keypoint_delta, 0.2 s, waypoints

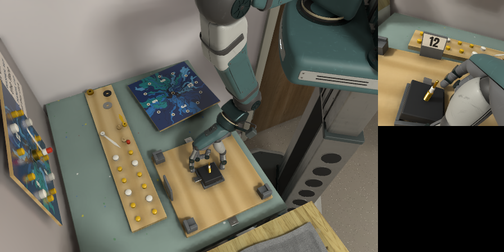R 50 808 451, 4 91 -42, -99 0 -10, 48, tips 15 4 124, 15 91 125, 6 43 69. Base. Camera 840, 0 80 60, 100 1 0

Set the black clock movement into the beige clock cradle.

R500499500t500500500i500498500m500501504 B500500500
